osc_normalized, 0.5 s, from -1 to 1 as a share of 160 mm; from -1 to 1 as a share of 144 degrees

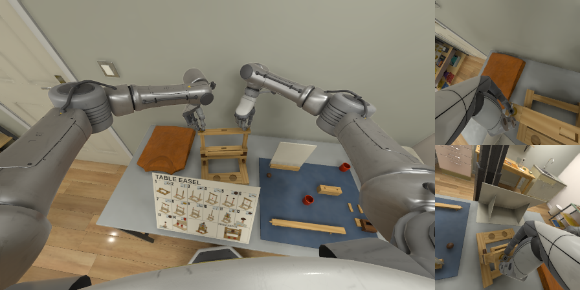R 668 -209 274, 6 -20 -98, -65 73 -19, 9, tips 16 33 134, 17 69 136, 7 47 80, -11 43 71. L 678 15 274, -39 -30 -87, -57 -67 48, 9, tips 16 -33 134, 17 -68 136, 7 -47 80, -11 -43 71. Base. Camera 134 -9 825, 61 -6 -79, -11 -99 0

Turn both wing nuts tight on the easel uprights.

[0.010, 0.003, -0.004, -0.075, 0.029, -0.427, 0.84, 0.000, 0.000, 0.000, 0.000, 0.000, 0.000, 0.000, 0.000, 0.000, 0.000, 0.000, 0.000, 0.001, -0.011, -0.002, -0.077, -0.022, -0.429, 0.84, 0.000, 0.000, 0.000, 0.000, 0.000, 0.000, 0.000, 0.000, 0.000, 0.000, 0.000, 0.000, 0.000, 0.000, 0.000]
